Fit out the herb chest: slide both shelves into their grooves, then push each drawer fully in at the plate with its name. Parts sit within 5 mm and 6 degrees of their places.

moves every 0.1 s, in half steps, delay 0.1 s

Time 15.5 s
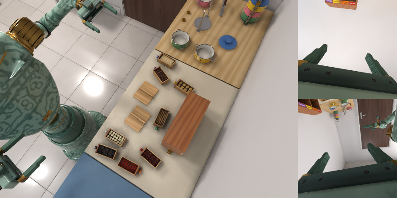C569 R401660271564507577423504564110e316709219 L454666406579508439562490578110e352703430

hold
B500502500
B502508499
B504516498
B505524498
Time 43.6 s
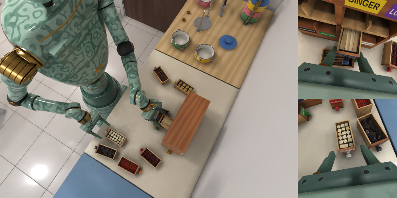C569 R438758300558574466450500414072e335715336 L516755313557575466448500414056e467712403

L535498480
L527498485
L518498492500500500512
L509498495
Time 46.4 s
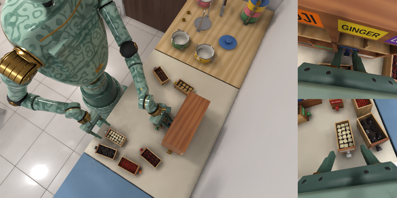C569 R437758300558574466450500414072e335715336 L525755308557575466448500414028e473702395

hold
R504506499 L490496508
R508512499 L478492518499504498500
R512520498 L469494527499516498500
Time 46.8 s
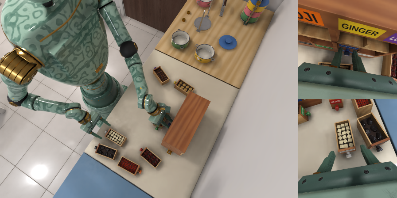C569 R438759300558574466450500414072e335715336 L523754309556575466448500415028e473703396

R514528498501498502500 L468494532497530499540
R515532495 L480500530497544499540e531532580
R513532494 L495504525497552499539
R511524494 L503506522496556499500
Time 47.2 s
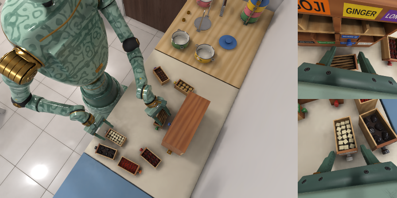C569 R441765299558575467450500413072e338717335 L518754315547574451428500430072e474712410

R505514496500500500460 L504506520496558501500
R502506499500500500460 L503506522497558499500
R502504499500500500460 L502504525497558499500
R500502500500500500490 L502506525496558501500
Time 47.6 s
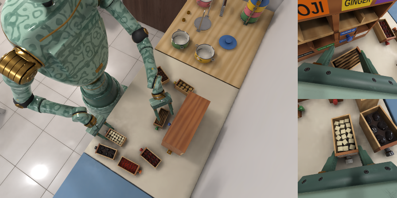C569 R442768298558574467450500413055e340718335 L519756320523572435406499466072e487710424

R503500501500500500490 L504506526496558501500
R518488503499500498490 L505508528497556499500
R538474506 L506508530497556499500
R568460515497502497500 L504510530496554499500
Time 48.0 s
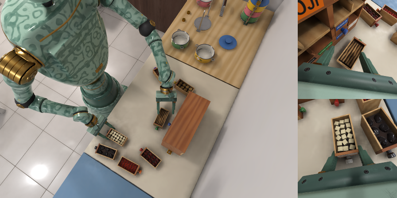C569 R445767298558574467450500413056e342719335 L519758325494571430400499507072e497703430

R595456521 L502508527496550499500
R614464526496500495500 L499510521497540499500
R620474526497500492500e611528512 L498508513498528501500
R621480523498500494500
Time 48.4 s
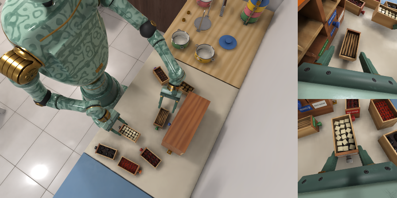C569 R466759303560572465449500414056e359726340 L519760331471569433408500539072e498700426

R619482518498500494500 L500502500500504500500
R612484514
R595488509499500496500
R562492503499500496500 L498498501
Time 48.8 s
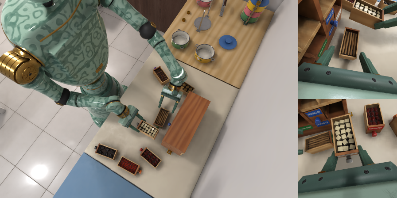C569 R491756306562570464449500414056e384728341 L519760331468568434410499543072e498700424

R529496499
R508498497
hold
hold
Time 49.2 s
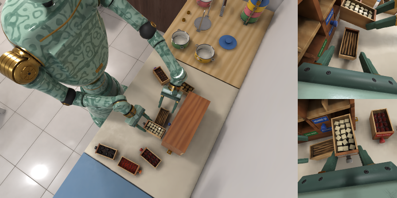C569 R497755306562569463449500414056e392727341 L519760331468568434410499543072e498700424

hold
hold
R500498500
R500496500e501506497 L500498500e502506506
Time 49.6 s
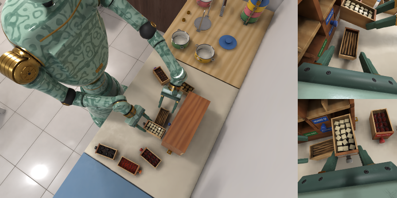C569 R497755306563569463449501414056e392727341 L519760331468568434410499543072e498700424

Re504516499 Le508516512
Re505524503 Le512522517
R500500500e506526506 Le514524518
Re506524506 L500498500e513520515
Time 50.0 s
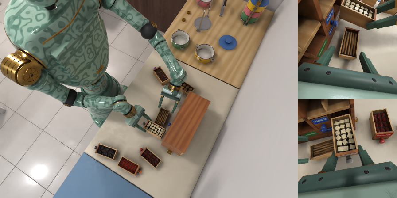C569 R497755306563569464449501414056e392730341 L519760331468569434410499543072e499702426

Le507514508
hold
hold
hold
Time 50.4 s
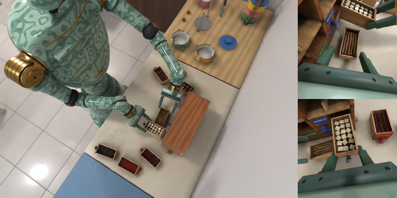C569 R497755306563569463449501414056e393734342 L520760331468569434410499543072e501706428

hold
R505498496498500501500
R510496492
R512496492
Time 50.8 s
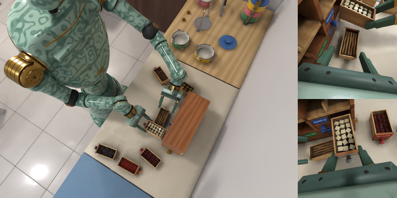C569 R498755305562569463449500414056e394734342 L519760331468568434410499543072e501706428

R511498494
R507500496
R505502496500500500500
R507498496503500503500
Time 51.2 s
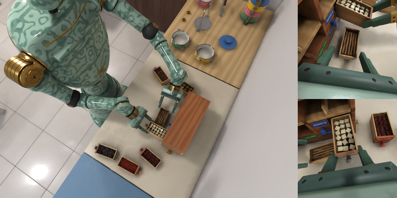C569 R500755304562569463449500414056e396733340 L519760331468568434410499543072e501706428

R511494494504500507500
R515492493504500507500e527492487
R516494491504500507500e526492477
R523494486502500506500e529490467
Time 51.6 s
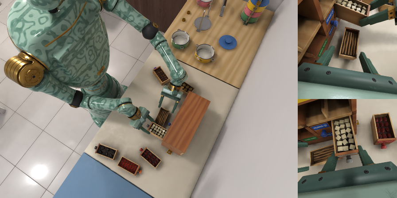C569 R503754303559573465449500414056e401732339 L519760331468568434410499543072e501705428

R530494482501500504500
R539496477
R542498475
R541500476
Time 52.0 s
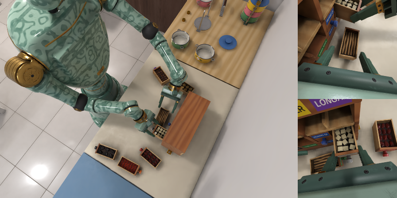C569 R510753298557575466449500414056e408729333 L519760331468569434410499543072e501705428

R537500477
R526500483
R516500491500500500512
R509500495
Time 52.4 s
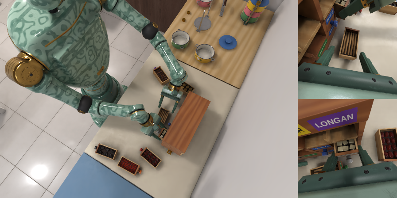C569 R517753294557575466449500414056e415726329 L519760331468569434410499543072e501705428

hold
R502500499
R497498503
R484498509
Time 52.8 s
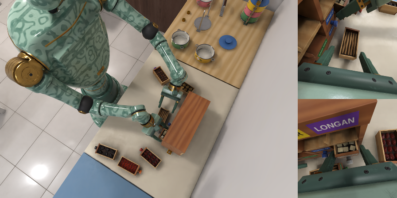C569 R518753294557575466449500414068e416725329 L519760331468568434410499543072e501705428

R470498516
R468498519
R475498514
R486500509
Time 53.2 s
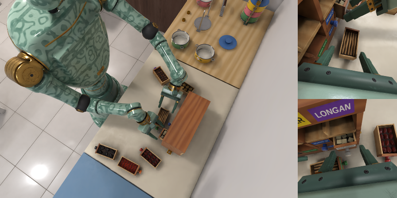C569 R512753297557575466449500414068e412728332 L519760331468568434410499543072e501705428

R495500504500500500460
hold
R502500499
R503500497
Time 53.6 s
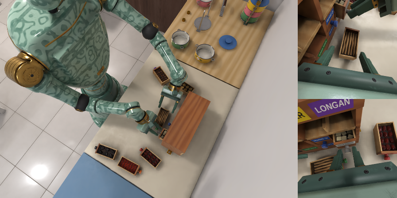C569 R511753298557575466449500414028e410728333 L519760331468568434410499543072e501705428

R505498496
R510498492
R518498490
R521500487
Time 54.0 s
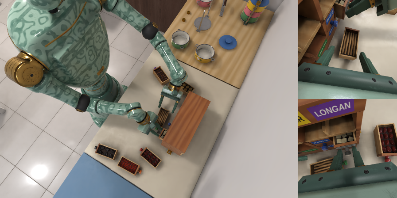C569 R513753296557575466449500414028e412728332 L519760331468568434410499543072e501705428

R521500487
R519500487
R518498490
R513498494
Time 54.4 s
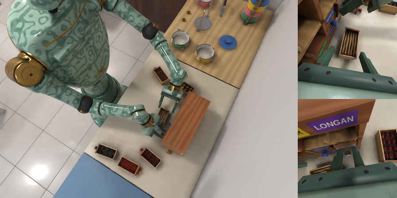C569 R518753293557575466449500414028e416725329 L519760331468569434410499543072e501705428

R508500497
hold
hold
R485494507500498500500e485508499 L495504497
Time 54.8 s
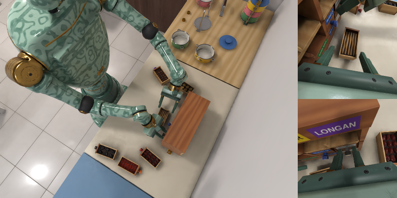C569 R519753293557575466449500414028e418724329 L519760331468568434410499543072e501705428

R466486518500494500500e466518505 L491512497
R442476530499482498500e439530507 L487522492
R426466537498468494540e418534500 L485528488500502500500
R423460536497458492540e409528479 L487532487
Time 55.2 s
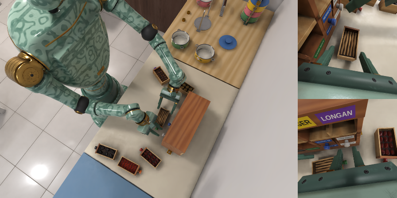C569 R510749298561574471457500410033e411728329 L518764330468568434410499543072e499707426

R430460531497452492524e416516462 L492530488
R447470524498460494500 L495524491
R465480516501472496500 L498514494502500499460
R484490509 L499508498502500499460
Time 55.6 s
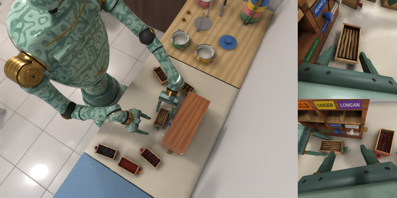C569 R497742304571570490486499401072e394732324 L516769327467568435410499544067e497708421

R495496504500494500500 L500504500500500500460
L500504500500498500490
L497500503500500500490
L485480513500502500490
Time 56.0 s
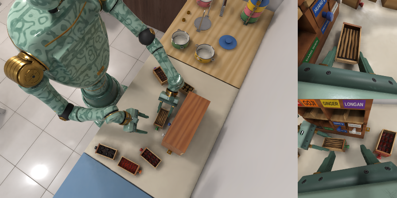C569 R496741305571570493491500400072e391732321 L516770327468568435410499543055e496707420

L471456526500502500500
L446434547500506500500
L423424565498510501500
L411428574499510503500
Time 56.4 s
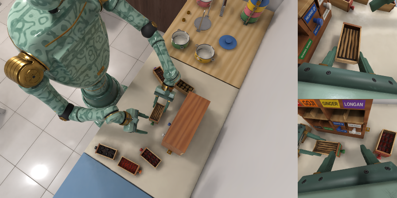C569 R496741305571570493491500400072e391732321 L508760334467569436411500546056e499709433

L411438574499510503500
L430456557501510502500
L453472537
L477486518
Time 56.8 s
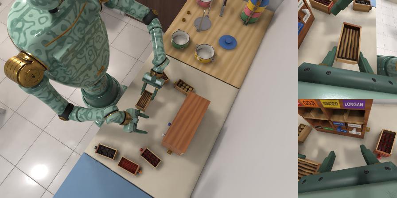C569 R496741305571570493491500400072e391732321 L492748348463569438414499551056e501707453

L492494507498502501500
hold
hold
hold
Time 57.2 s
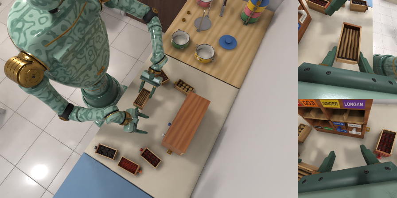C569 R496741305571570493491500400072e391732321 L490747350462568438415499552056e501706456

hold
hold
L499498498
hold
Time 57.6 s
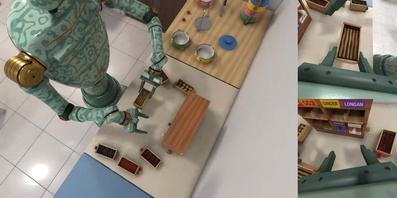C569 R496741305571570493491500400072e391732321 L490747349462568438415499552056e501706455

hold
hold
R494500502500494500500
R487500504500484500500
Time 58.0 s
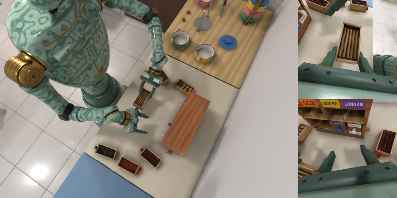C569 R496741305571570493491500400072e391732321 L490747349462568438415499552056e501706455

R478500511500468500500
R472502518500456500500
R468502523500448500500
R466502526502446499500
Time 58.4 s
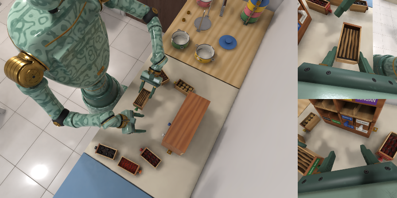C569 R491742308570570511517499401072e386730314 L490747349462568438415499552056e501706455

R468502530502444499500e482480453
R468502532500444500500
R470504535500444500500
R471504541502446499500
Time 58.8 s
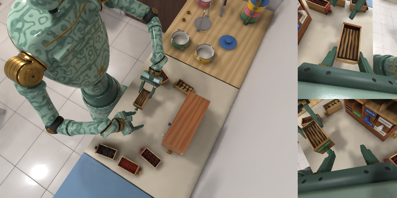C569 R484743314560571538555499416072e382726303 L490747349462568438415499552056e501706455

R477502545502448499500
R482500548500450500500e529490484
R488500542500462500500
R494500532500476500500
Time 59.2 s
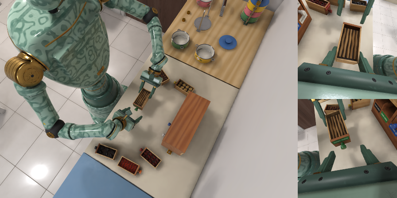C569 R479743324542570557582499442072e385723298 L490747349462568438415499552056e501706455

R497500518500488500500
hold
hold
hold
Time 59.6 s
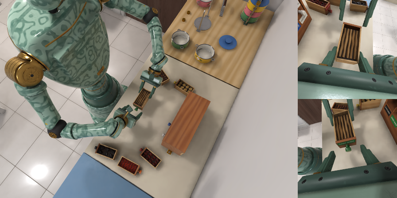C569 R479744327537570560586499449072e388722297 L490747349462568438415499552056e501706455

R504500505
R510502511498498501500
R516506522
R521508531
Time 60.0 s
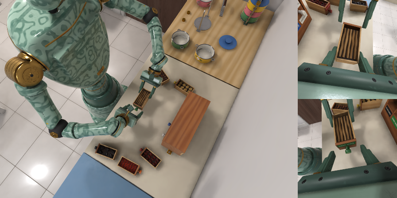C569 R481744328537571560586498449072e389723298 L490747349462568438415499552056e501706455

R518508530
R511504522500500500460
R506502513500500500460
R502500506500500500460
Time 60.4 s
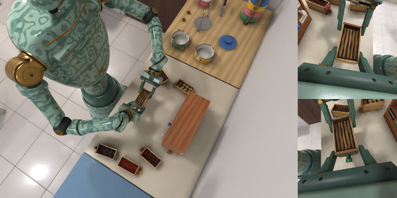C569 R484746334536571560586499450055e393724301 L490747349462568438415499552056e501706455

R501500502500500500490
R499500503500500500490
R499500503500500500490
L497498499500500500520
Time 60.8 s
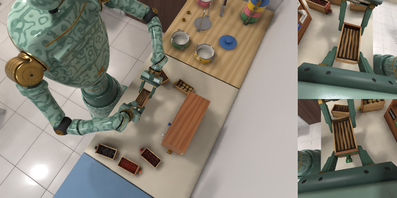C569 R484746334536571560586499450056e393724301 L490747349462569438415499552056e501706455

hold
hold
hold
hold
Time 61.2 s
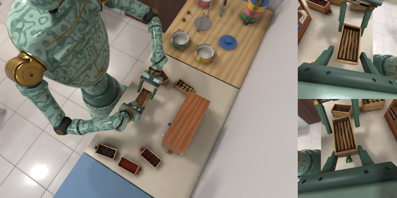C569 R484746334536571560586499450056e393724301 L490747349462569438415499552076e501706455

hold
L501496502
R500498500 L503488508
L507478515
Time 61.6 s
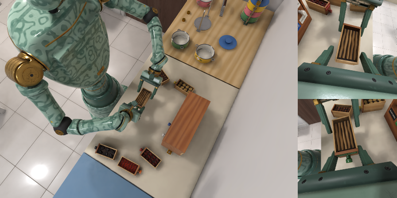C569 R484746334536571560586499450056e393724301 L490747349462569438415499552076e501706455

R504500501500508500500 L514466531500492500500
R509500501499514498500 L519460544498486501500
R506500504e493492485 L513472534
Re494472451
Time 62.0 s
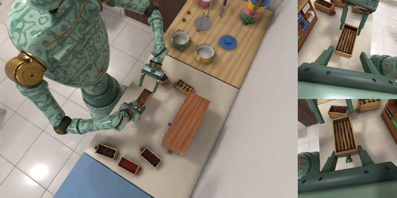C569 R485746334540571558583498445056e393725302 L493740356466568435411500546076e502702463

Re498458435
R499498496e500454437
Re505450439
Re507448445
